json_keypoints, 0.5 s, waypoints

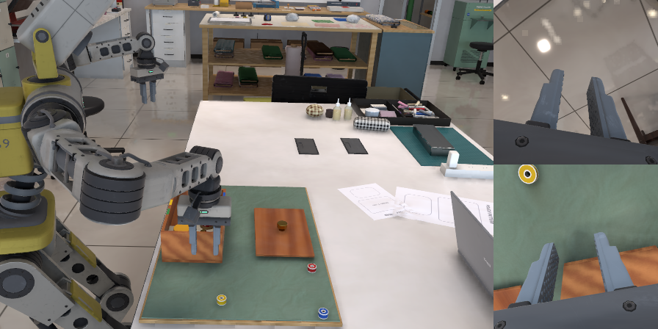R 330 -300 102, 0 1 -100, -94 34 0, 37. L 343 541 204, 0 0 -100, -91 -42 0, 25. Base. Camera 110 -1136 693, 32 85 -41, 94 -34 3
{"right": {"points": [329.9, -301.1, 222.2, 356.6, -309.8, 102.1, 302.8, -290.6, 102.4]}, "left": {"points": [343.0, 541.4, 323.7, 322.5, 531.9, 203.7, 363.6, 550.6, 203.7]}, "base": [0.0, 0.0, 0.000]}

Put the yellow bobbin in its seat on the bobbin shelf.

{"right": {"points": [344.3, -380.5, 195.6, 371.1, -389.8, 75.6, 317.3, -370.6, 75.7]}, "left": {"points": [343.0, 541.6, 323.7, 322.5, 532.1, 203.7, 363.5, 550.8, 203.7]}}
